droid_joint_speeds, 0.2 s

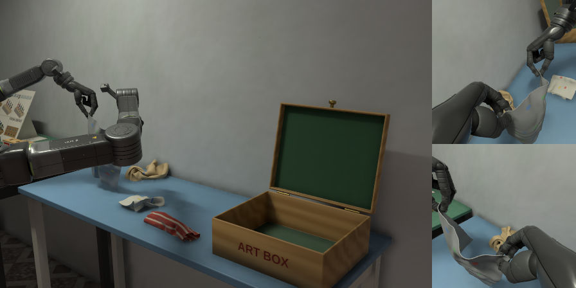R joints 105 36 -78 87 92 -56 44, 609 -46 240, -11 51 -86, 95 29 5, 0, tips 17 45 122, 23 56 125, 6 52 123, -10 43 56, -22 42 51. L joints 115 40 -78 80 102 -71 12, 598 134 298, -6 -21 -98, -82 56 -7, 0, tips 17 -45 122, 24 -57 126, 6 -50 122, -10 -43 56, -22 -42 51. Torso joints 174. Base. Camera -424 -1361 615, 75 62 -25, 64 -77 -1

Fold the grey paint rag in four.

[0.18, -0.10, -0.14, -0.02, -0.35, -0.11, 0.26, 1.00, 0.000, 0.000, 0.000, 0.000, 0.000, 0.000, 0.000, 0.000, 0.000, 0.000, 0.000, 0.000, 0.000, 0.000, 0.000, 0.01, 0.00, -0.11, 0.04, -0.30, 0.12, 0.44, 1.00, 0.000, 0.000, 0.000, 0.000, 0.000, 0.000, 0.000, 0.000, 0.000, 0.000, 0.000, 0.000, 0.000, 0.000, 0.000, 0.000, 0.000, 0.000, 0.00]
